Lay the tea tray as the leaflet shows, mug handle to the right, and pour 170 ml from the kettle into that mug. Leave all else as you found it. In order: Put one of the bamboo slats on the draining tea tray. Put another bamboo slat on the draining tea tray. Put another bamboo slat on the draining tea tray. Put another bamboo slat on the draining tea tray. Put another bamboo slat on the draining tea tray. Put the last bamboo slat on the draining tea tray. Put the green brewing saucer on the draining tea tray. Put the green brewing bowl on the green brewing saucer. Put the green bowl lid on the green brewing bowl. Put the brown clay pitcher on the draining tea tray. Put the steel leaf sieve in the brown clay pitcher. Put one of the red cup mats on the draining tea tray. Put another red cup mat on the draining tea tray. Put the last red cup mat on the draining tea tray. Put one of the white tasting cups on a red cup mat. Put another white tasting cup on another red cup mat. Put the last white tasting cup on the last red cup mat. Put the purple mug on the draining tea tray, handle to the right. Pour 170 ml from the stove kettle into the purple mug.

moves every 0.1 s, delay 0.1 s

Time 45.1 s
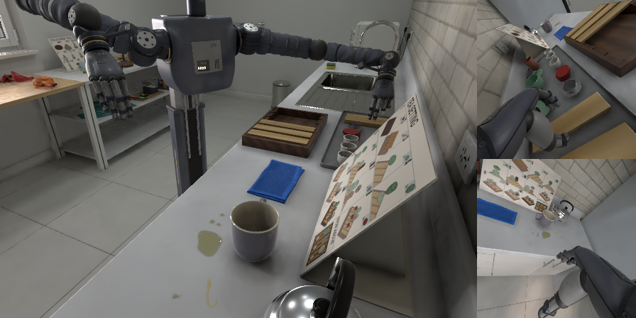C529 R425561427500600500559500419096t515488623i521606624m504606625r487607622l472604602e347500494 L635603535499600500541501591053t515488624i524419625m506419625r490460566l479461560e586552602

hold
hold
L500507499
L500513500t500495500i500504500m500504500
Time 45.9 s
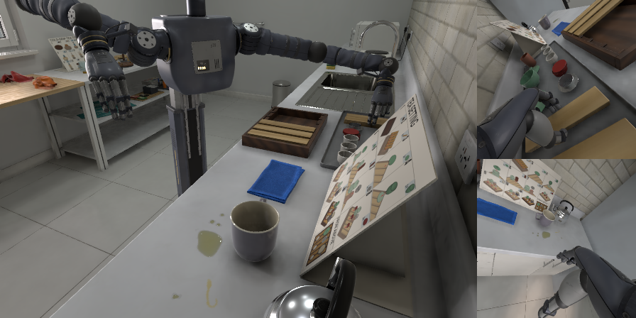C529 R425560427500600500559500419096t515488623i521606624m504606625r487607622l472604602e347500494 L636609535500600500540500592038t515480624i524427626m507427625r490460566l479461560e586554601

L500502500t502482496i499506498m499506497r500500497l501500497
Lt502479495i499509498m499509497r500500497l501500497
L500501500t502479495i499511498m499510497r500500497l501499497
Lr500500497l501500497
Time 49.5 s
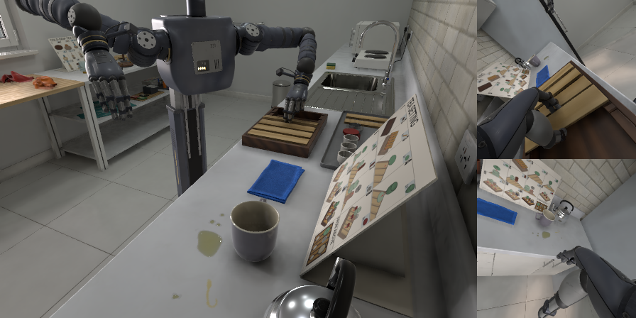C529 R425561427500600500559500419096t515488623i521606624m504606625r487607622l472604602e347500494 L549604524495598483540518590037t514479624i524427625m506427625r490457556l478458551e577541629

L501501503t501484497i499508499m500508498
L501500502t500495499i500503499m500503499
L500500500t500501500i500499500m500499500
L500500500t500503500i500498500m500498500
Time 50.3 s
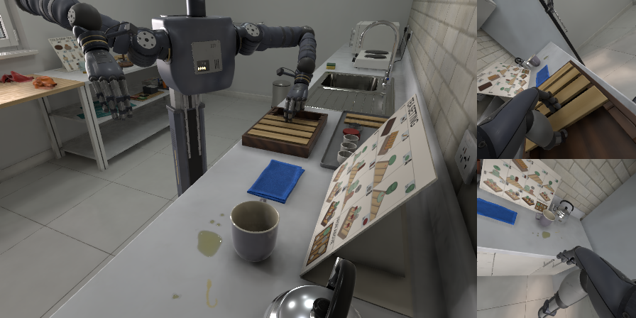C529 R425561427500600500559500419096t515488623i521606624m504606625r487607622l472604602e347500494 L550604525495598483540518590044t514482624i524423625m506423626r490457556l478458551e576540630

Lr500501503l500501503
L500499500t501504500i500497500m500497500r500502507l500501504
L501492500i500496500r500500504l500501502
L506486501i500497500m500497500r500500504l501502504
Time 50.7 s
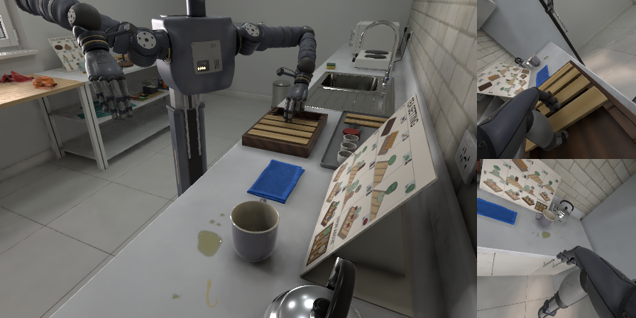C529 R425561427500600500559500419096t515488623i521606624m504606625r487607622l472604602e347500494 L550604525495598483540518590048t515484624i524422625m506421626r490459560l478459554e576540630

L524487506501500499500r500500502
L544492512503500499500t500501500r500500502l501501503
L558497515503500499500r500500502
L564499516503500499500r500501501
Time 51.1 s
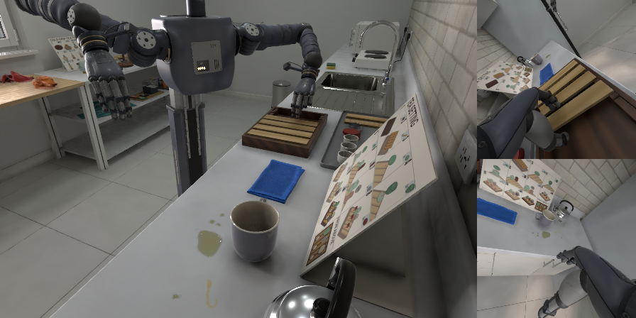C529 R425561427500600500559500419096t515488623i521606624m504606625r487607622l472604602e347500494 L560599528496599485540515590053t515487624i524419625m507419626r490459564l479461558e574536633

L564499517504500499500r500501501l500500501
L564499517504500499500
L564499516503500499500
L564499516503500499500
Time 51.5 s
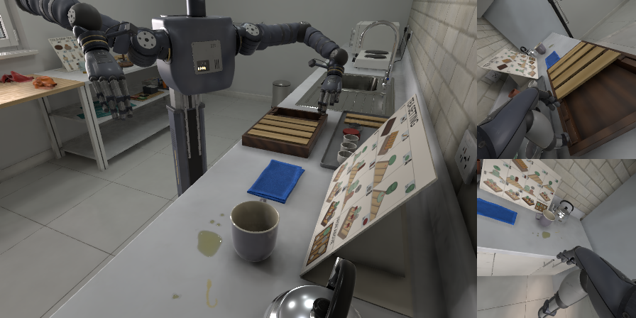C529 R425560427500600500559500419096t515488623i521606624m504606625r487607622l472604602e347500494 L588598536497599490540510591054t515488624i524419625m507419626r490460566l479462559e574536633

L564500517504500498500
L564500516504500498500
L564500516504500498500e515517471
L564501516505500498500e516514463
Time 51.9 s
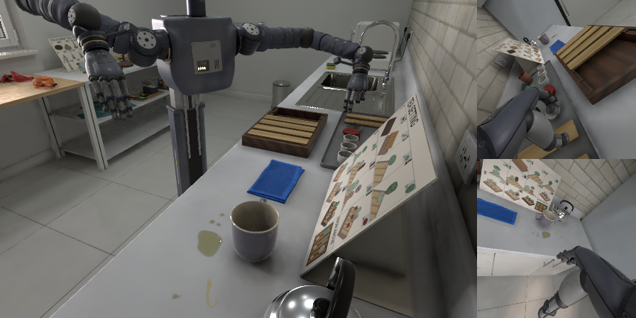C529 R425560427500600500559500419096t515488623i521606624m504606625r487607622l472604602e347500494 L616598544498600494540506591054t515488624i524419625m507419626r490460566l479461559e579542626

L558508514
L547517512503500499500
L528521508
L511519503
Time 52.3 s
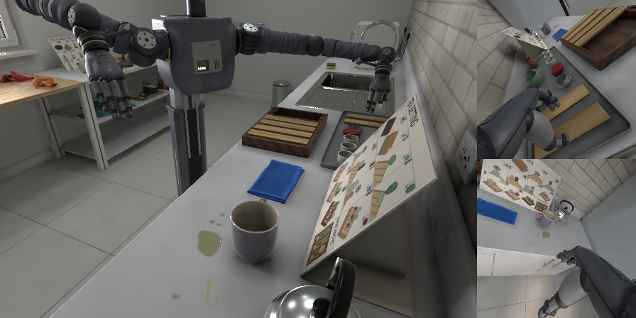C529 R425561427500600500559500419096t515488623i521606624m504606625r487607622l472604602e347500494 L640601551499600498541502591054t515488624i524419625m506419626r490460566l479461559e585549608

L502511501
hold
L500500500
hold
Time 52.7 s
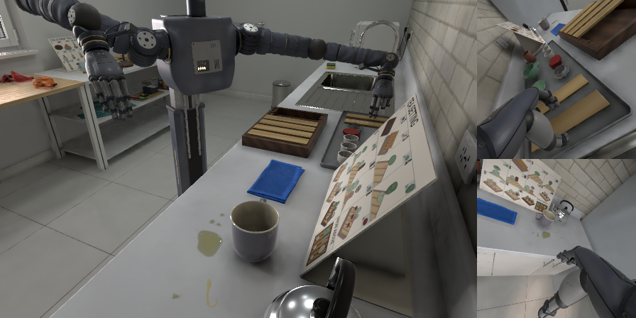C529 R425560427500600500559500419096t515488623i521606624m504606625r487607622l472604602e347500494 L643606552500600499541501591054t515488624i524419625m506419626r490460566l479461559e586551604

L500502500
L500506500
L500511500501499500500t500496500i500504500m500505500
L499513500t500488500i500512500m500512500
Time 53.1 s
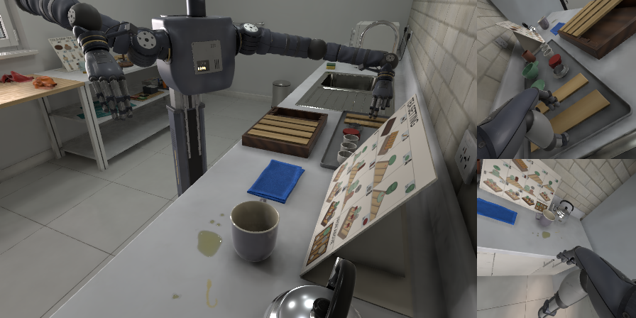C529 R425561427500600500559500419096t515488623i521606624m504606625r487607622l472604602e347500494 L643608552500600500540500591054t515488624i524419625m506419626r490460566l479461559e586551604

L499512500500500500500t500488500i500512500m500512500
L500507499t500496500i500501500m500502500
Lt501491498i499502499m500502498r500500498l500499498
Lt502482496i499506498m499505497r500500497l501500497
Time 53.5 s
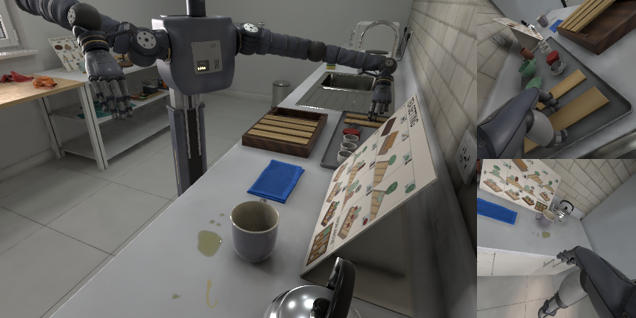C529 R425561427500600500559500419096t515488623i521606624m504606625r487607622l472604602e347500494 L643612551500600500540500592039t515481625i524427626m507428626r490460566l479461559e586553604

Lt502479495i499509498m499509497l501499497
Lt501479495i499511498m499511497r500500497l501499497
Lr500500497
L500499500l500500498
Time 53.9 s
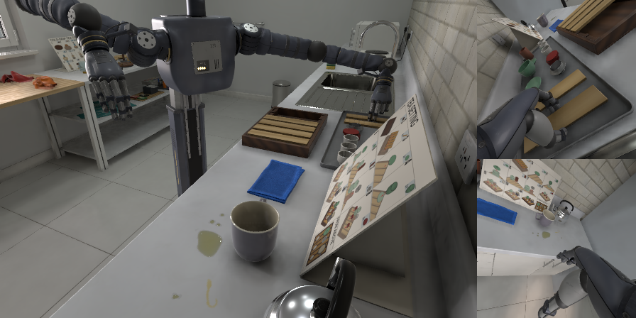C529 R425561427500600500559500419096t515488623i521606624m504606625r487607622l472604602e347500494 L643612551500600500540500592037t515479624i524427625m506427625r490460563l479460556e586553603

L501493501r500500497l500500498
L499484500
L488472498499500500500r500499497l500499498
L474466496
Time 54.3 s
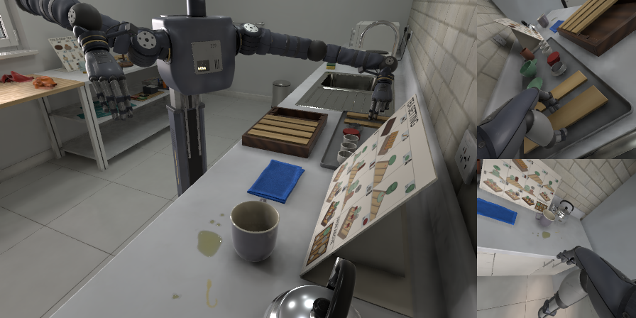C529 R425561427500600500559500419096t515488623i521606624m504606625r487607622l472604602e347500494 L643609551500600500540500592037t515479624i523427625m506427625r490460559l479460553e586552605

L457474495498500501500
L443488492497500502500r499499499l500499499
L437495491496500502500
L436496490496500502500
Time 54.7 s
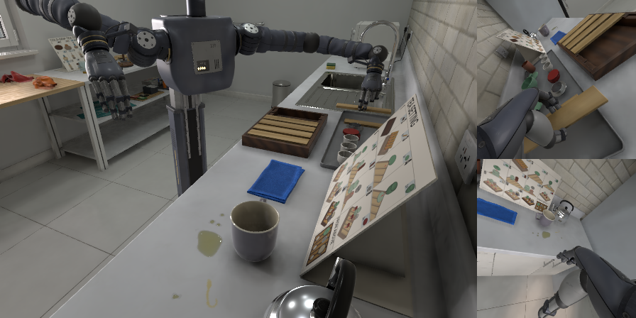C529 R425560427500600500559500419096t515488623i521606624m504606625r487607622l472604602e347500494 L626599549499600498540502592037t515479624i523427625m506427625r490459557l478459552e581544622

L436496490496500503500r500499499
L437497490496500503500
L437497491496500502500
L437497491496500502500
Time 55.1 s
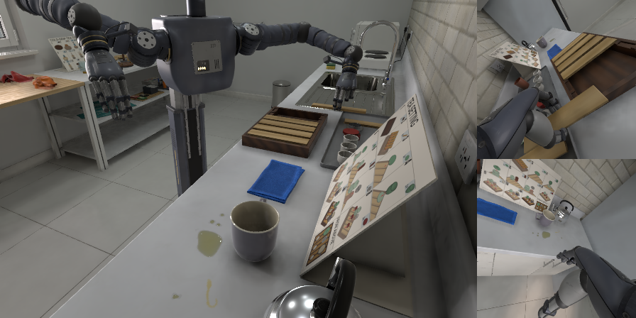C529 R425561427500600500559500419096t515488623i521606624m504606625r487607622l472604602e347500494 L598597544497600493540508591037t515479624i523427625m506427625r490458556l478458551e573535634

L437497490496500503500e490491511
L438497490496500503500
L442499491496500502500
L450503493497500502500
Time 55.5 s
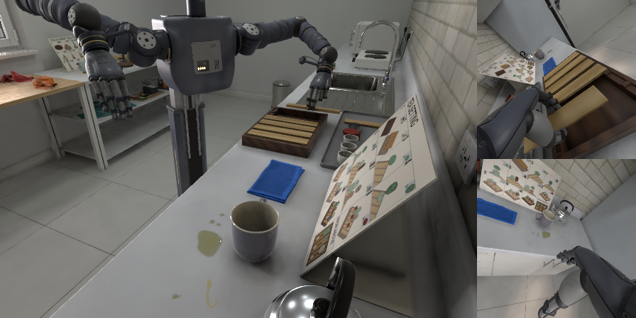C529 R425561427500600500559500419096t515488623i521606624m504606625r487607622l472604602e347500494 L571596539494599487539514591037t515479624i523427625m506427625r490458556l478458551e568529639

L469508495
L487513498
L496510499
hold
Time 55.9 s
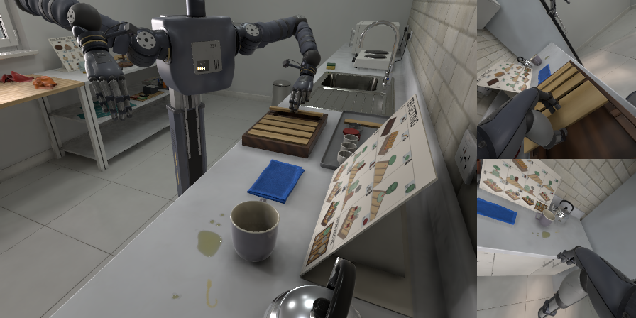C529 R425561427500600500559500419096t515488623i521606624m504606625r487607622l472604602e347500494 L556599537493599485539517590037t515479624i523427625m506427625r490458556l478458551e569529639

hold
hold
L500504501500501500500t500479495m500510498r500499499
L500508501500502499500
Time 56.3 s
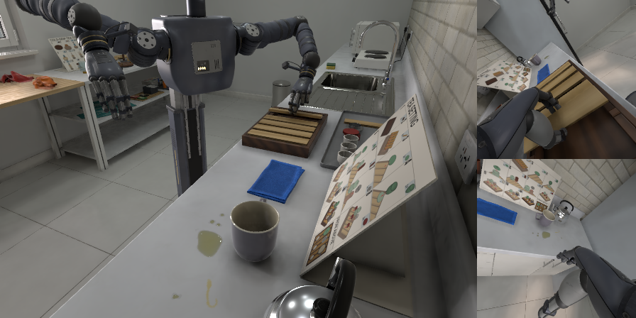C529 R425560427500600500559500419096t515488623i521606624m504606625r487607622l472604602e347500494 L555600536492598484539517590037t515479624i523427625m506427625r490458556l478458551e569529639

L500508500
L500506500
L499503501
L498502502
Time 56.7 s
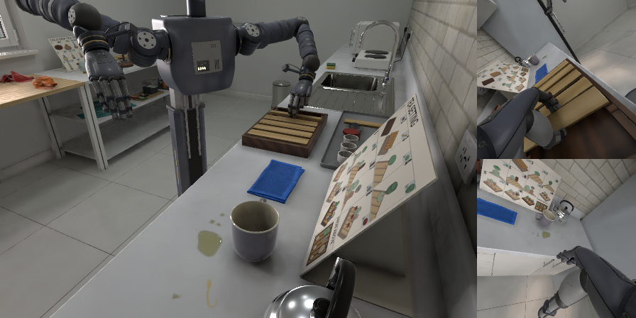C529 R425560427500600500559500419096t515488623i521606624m504606625r487607622l472604602e347500494 L555603537493599485541517590037t514479624i523427625m506427625r490457556l478458551e570530638

L498501503
L500500503
L502500504
Lt502484497i499508499m500508498
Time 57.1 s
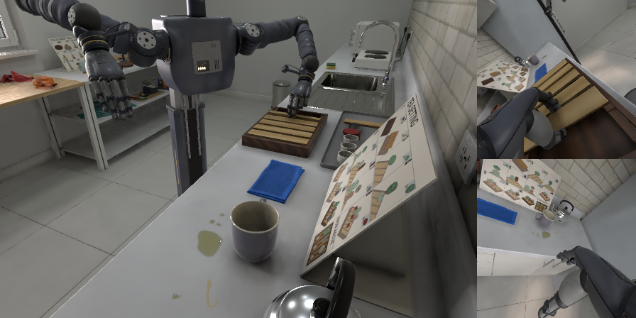C529 R425561427500600500559500419096t515488623i521606624m504606625r487607622l472604602e347500494 L555604537493599484541517590037t513479624i523427625m506427625r490457556l478458551e569530638

Lt500495499i500503499m500503499
Lt499501500i500500499m500499500
L500500500t499502500i500498500m500498500
Lt499503500i500497500m500497500
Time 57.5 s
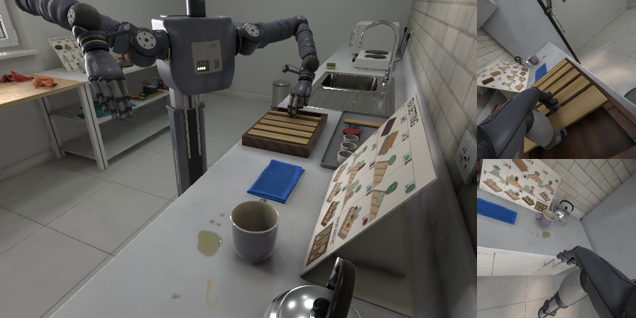C529 R425561427500600500559500419096t515488623i521606624m504606625r487607622l472604602e347500494 L555604538493599485541517590039t514479624i523426625m506426626r490457556l478458551e569529639

Lt499504500i500497500m500497500
Lt500503500i500498500r500501501l500501501
Lt501502500r500501502l500501504
Lr500502506l500501503
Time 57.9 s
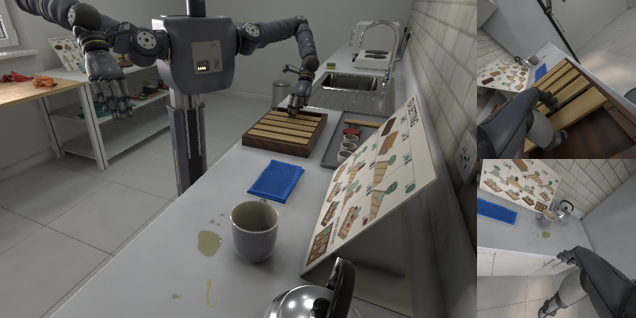C529 R425561427500600500559500419096t515488623i521606624m504606625r487607622l472604602e347500494 L555604538493599485541517590046t513483624i523422625m506422626r490457556l478459551e569529639

L501498500t501504500i500497500m500497499r500501504l501502505
L501492500r500501507l500500503
L505486500m500497500l500500503
L524487499501500500500r500501503l500500502
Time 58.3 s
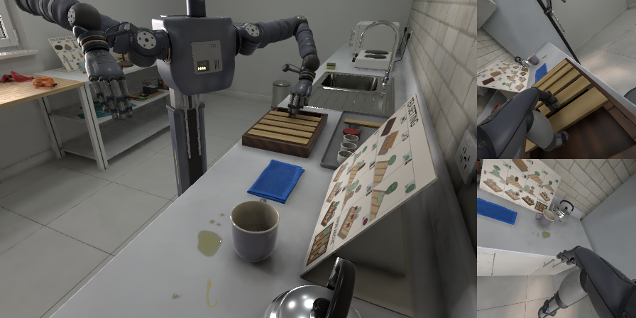C529 R425561427500600500559500419096t515488623i521606624m504606625r487607622l472604602e347500494 L556602538493599485541517590051t514486624i523420625m506420625r490459562l478461556e569529639

L545492497502500499500i500499500r500500502
L558497496503499499500l501500501
L564499496504499498500r500500501l501500501
L565499496504500498500
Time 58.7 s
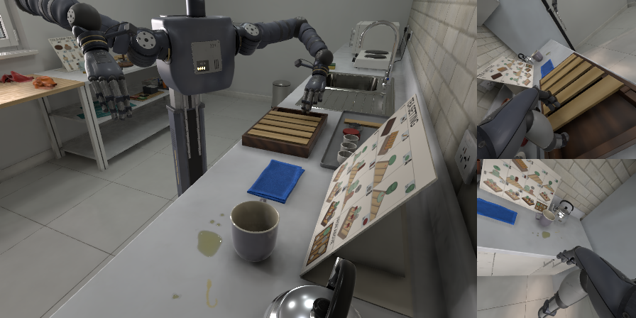C529 R425561427500600500559500419096t515488623i521606624m504606625r487607622l472604602e347500494 L572599537494599487540514590054t515487624i523419625m506418625r490460566l478461558e570531637

L564499496504500498500
L564499496504500498500
L565500496504499497500
L566500496504499497500e517520464
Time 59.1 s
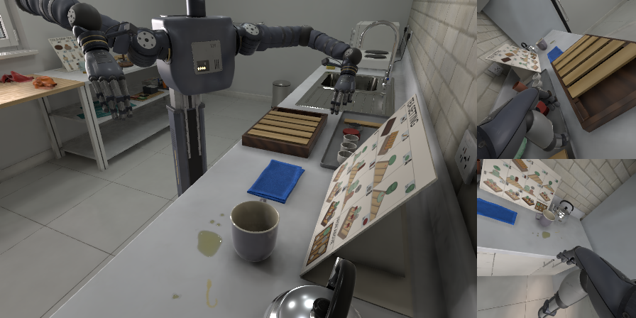C529 R425560427500600500559500419096t515488623i521606624m504606625r487607622l472604602e347500494 L601598536496600493541508591054t515487624i523419625m506418625r490460566l479461559e577541628

L565501496504500497500
L558508496504500497500
L546517497504499498500
L528520498
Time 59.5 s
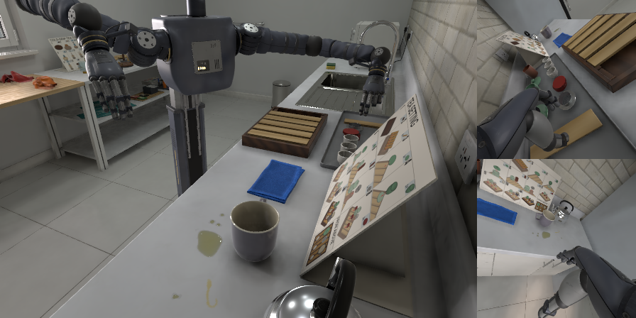C529 R425560427500600500559500419096t515488623i521606624m504606625r487607622l472604602e347500494 L628600535499600498541502591054t515487624i523419625m506418625r490460566l479461559e585549610

L511518500
L503511501
hold
hold
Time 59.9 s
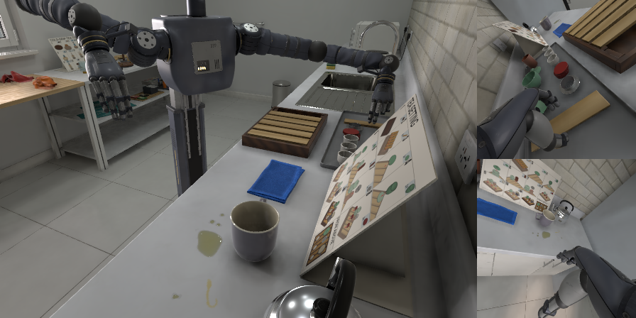C529 R425561427500600500559500419096t515488623i521606624m504606625r487607622l472604602e347500494 L636607535499600500540500592054t515487624i523419625m506418625r490460566l479461559e586553602

hold
L500507500
L499512500t500495500i500504500m500504500
L499513500t500488500i500512500m500512500
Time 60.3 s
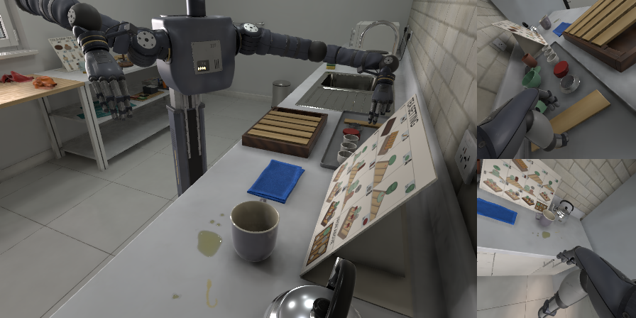C529 R425561427500600500559500419096t515488623i521606624m504606625r487607622l472604602e347500494 L636608535500600500540500592054t515487624i523419625m506418625r490460566l479461559e586553602

L500511500t500488500i500512500m500512500
L500507500t501497500i500501500m500502499
Lt501491498i500502499m500502498r500500498l500500499
Lt502482496i499506499m500506498r500500497l500500497
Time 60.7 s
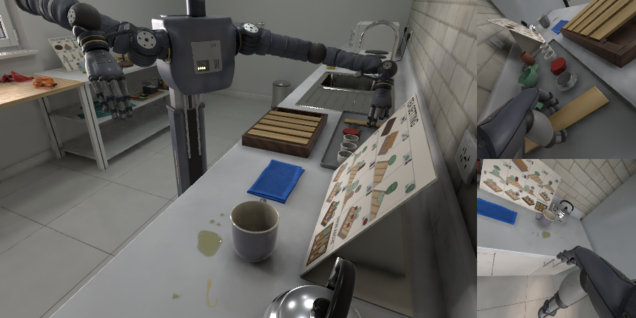C529 R425561427500600500559500419096t515488623i521606624m504606625r487607622l472604602e347500494 L635612535500600500540500592039t514481625i524427626m506427626r490460566l479461559e586555601

Lt502479495i499510498m500509498
Lt501480495i499511498m500511497r500500497l501499498
Lt501480495i499511498r500500497l501499498
L500500500l501499498
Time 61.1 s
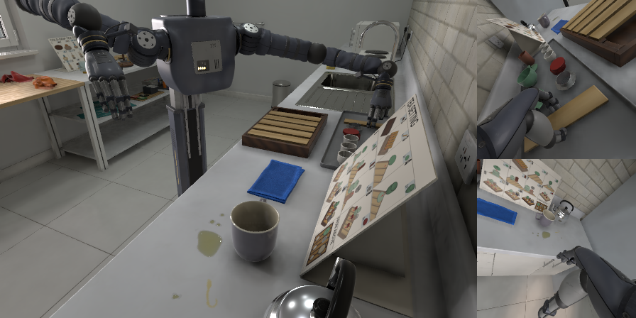C529 R425561427500600500559500419096t515488623i521606624m504606625r487607622l472604602e347500494 L635612535500600500540500592037t515478624i524427625m506426625r490460563l479460556e586555601

L500493500r500500497l500500498
L498484500
L488472503t502479495r500500497l500500498
L474465506501500499500
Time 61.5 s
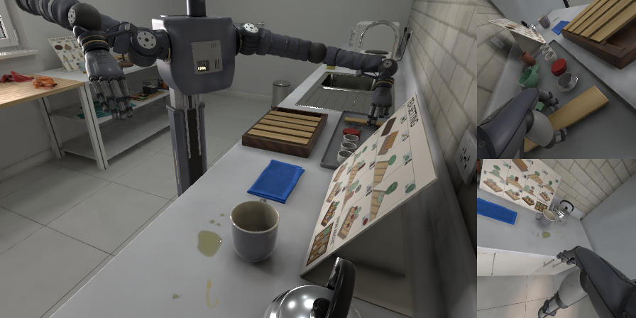C529 R425561427500600500559500419096t515488623i521606624m504606625r487607622l472604602e347500494 L635609535500600500540500592037t515479624i524427625m507427625r490460560l479460554e586554602

L457473510502500499500
L443487512503500499500m499510498r500499498l500499498
L437495513503500499500
L437496513503500499500
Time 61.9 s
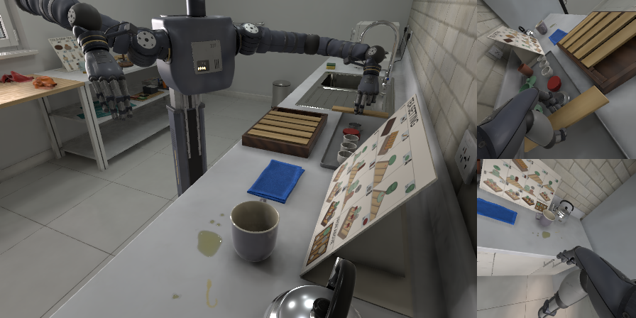C529 R425560427500600500559500419096t515488623i521606624m504606625r487607622l472604602e347500494 L618599539502600504540496592037t515479624i524427625m506427625r490460558l479459552e582546619

L437496513503500500500m500510497r499498499
L436496514503500500500
L436496514504500499500
L437496513504500499500e484484520
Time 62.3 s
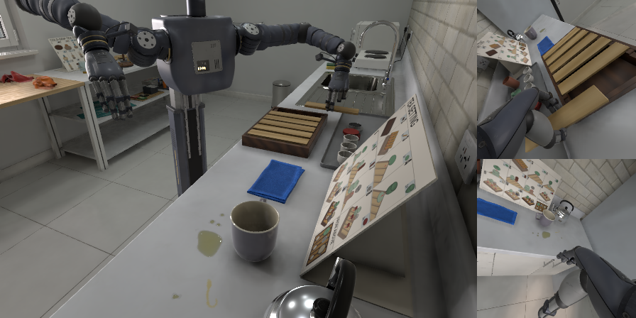C529 R425561427500600500559500419096t515488623i521606624m504606625r487607622l472604602e347500494 L591597544504600508540491591037t515479624i524427625m506427625r490458556l478458551e573535634

L442499512503500500500e486489516
L450502510502501500500
L468508507
L486513503501500500500
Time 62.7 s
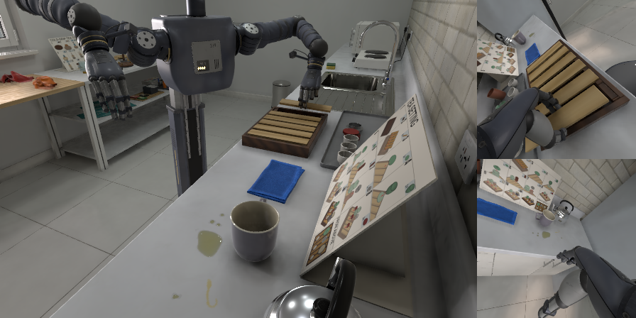C529 R425561427500600500559500419096t515488623i521606624m504606625r487607622l472604602e347500494 L565596549506599513540486591037t515479624i524427625m506427625r490457556l478458551e567529641

L496510501
L500503500500500501500
L501500500
hold
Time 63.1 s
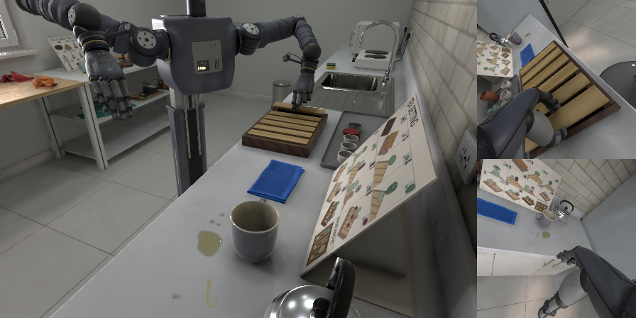C529 R425561427500600500559500419096t515488623i521606624m504606625r487607622l472604602e347500494 L562600550506599514540485591037t515479624i524427625m506427625r490457556l478458551e567528641

hold
L500504500499500498500
L500508501498500497500
L500508501
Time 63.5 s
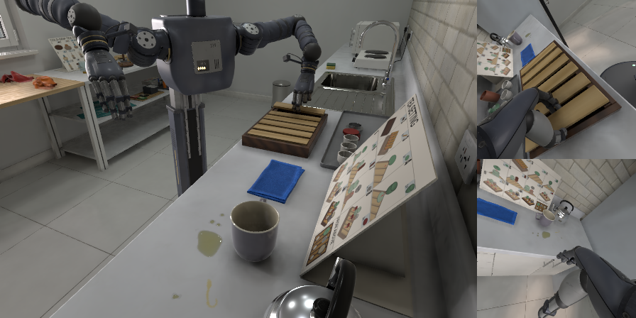C529 R425561427500600500559500419096t515488623i521606624m504606625r487607622l472604602e347500494 L562601550506599513539485591037t515479624i524427625m506427625r490457556l478458551e567528641

L500505501
L498503501
L497503501t502484497i499508499m500508498
L498502501t500495499i500503499m500502499
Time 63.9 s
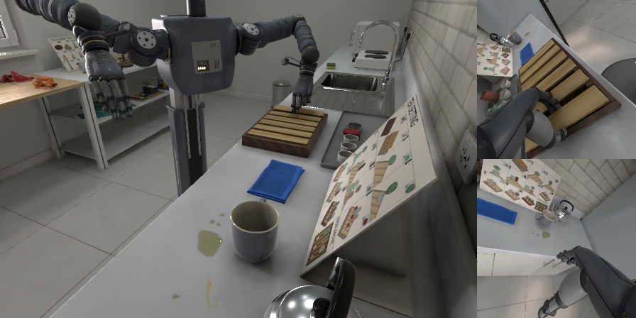C529 R425560427500600500559500419096t515488623i521606624m504606625r487607622l472604602e347500494 L562603551508599512539486591037t515479624i524427625m506427625r490457556l478458551e567528641

L500501502t499500500i500499500m500499500
Lt500501500i500497500m500497500
Lt500502500i500496500m500496500
L500501500t500502500m500496501
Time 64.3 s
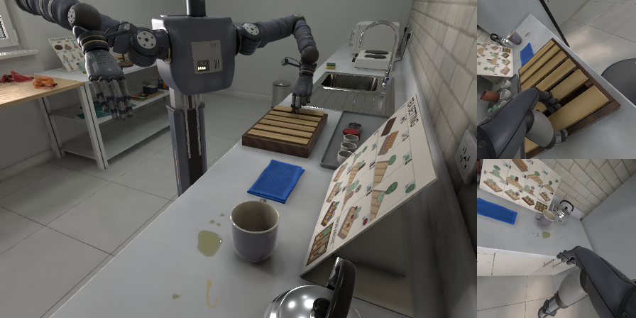C529 R425561427500600500559500419096t515488623i521606624m504606625r487607622l472604602e347500494 L561603551508599512539486591040t515481624i524426625m506426625r490457556l478458551e566527641

L500501500500500501500t500502500m500496501
L501500501494501505500m501495501
L502499501488501508500m501495501
L502497502485500509500m501496500
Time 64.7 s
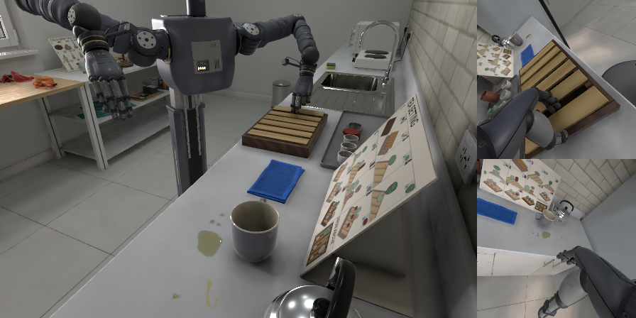C529 R425561427500600500559500419096t515488623i521606624m504606625r487607622l472604602e347500494 L561604551505600508540491591045t515483624i524423625m506424625r490457556l478458551e565526642

L502496502484500508500t500501500m500500499r500500503l500501503
L501497499489500504500m500501500
L499499496r500501503
L497501495500500501500m500501500l500500502
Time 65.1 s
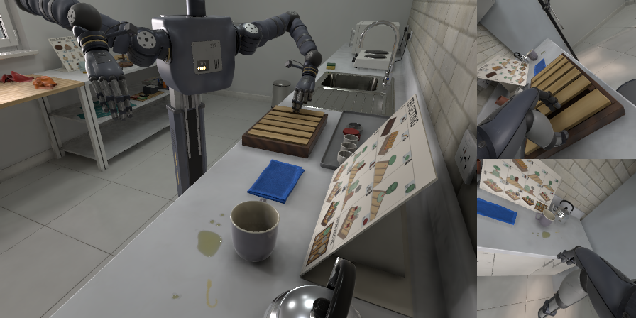C529 R425560427500600500559500419096t515488623i521606624m504606625r487607622l472604602e347500494 L562602551495599487540514591047t515484624i524423625m507421625r490458558l478459553e560525647

L498500495r500500502
Lr500500502l500500502
L499500499
Lr500500502
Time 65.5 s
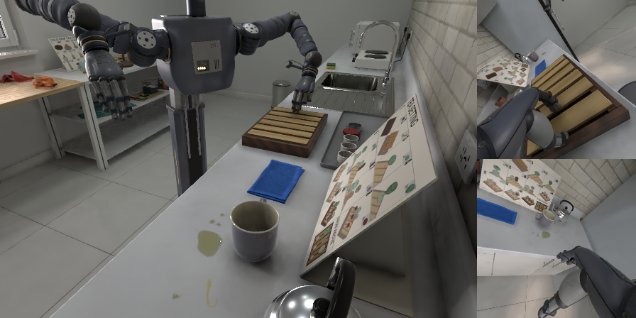C529 R425561427500600500559500419096t515488623i521606624m504606625r487607622l472604602e347500494 L561602549494599488540514591048t515485624i524423625m507422625r490458561l478459555e561525646

Lt500499500l501500501
Lr500501501
L500499500t500504500i500495500m500496500r500501501
L501492500t501514500i500487500m500487500r500501502l500500501
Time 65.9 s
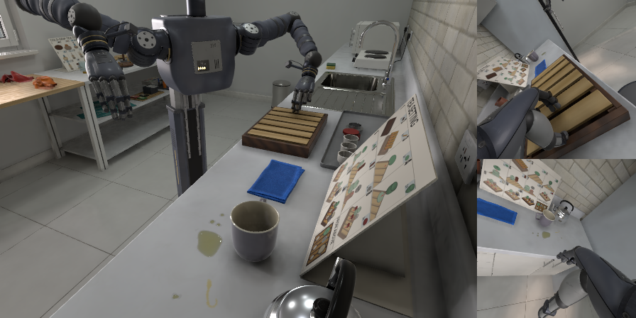C529 R425561427500600500559500419096t515488623i521606624m504606625r487607622l472604602e347500494 L561602549494599487540514591047t515485624i524423625m507422625r490458563l478460556e561525646

L505485497500499500500t500522500i500479500m500480500r500500502l500500502
L521485488501496500500t500522499i500479500m500478500r500500502
L540487479502492499500r500500502
L552490472503490499500t500505499i500495499l500501501
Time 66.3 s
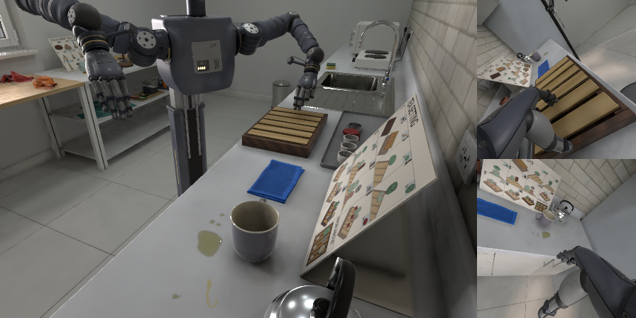C529 R424560427500600500559500419096t515488623i521606624m504606625r487607622l472604602e347500494 L565597547495599488537513592089t515505625i524401626m507402625r490459565l478460558e562526645

L557491470503489500500
L558491469503488500500
L557491469503488499500l501501501
L557491469503488498500
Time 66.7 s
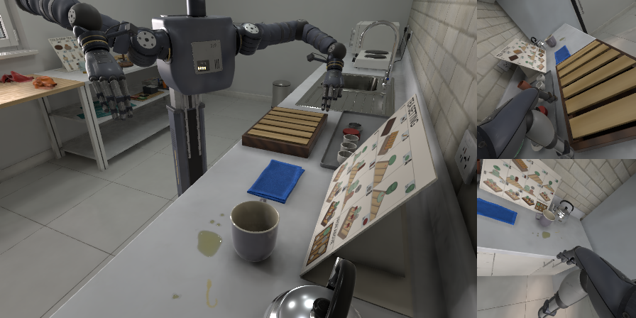C529 R425561427500600500559500419096t515488623i521606624m504606625r487607622l472604602e347500494 L589593535496600492522509597096t515511624i524400626m507395625r490459566l478461559e573534635

L558491468503488498500
L558491468503488499500e520518456
L558493469503488499500
L558499469503488498500
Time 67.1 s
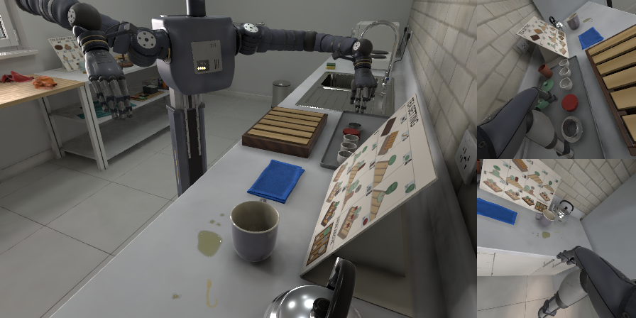C529 R425560427500600500559500419096t515488623i521606624m504606625r487607622l472604602e347500494 L614589521498600496504504600096t515510624i524400626m507395625r490459566l479461560e583545617

L554510471503489498500
L542527477502493498500
L527540486
L514536494
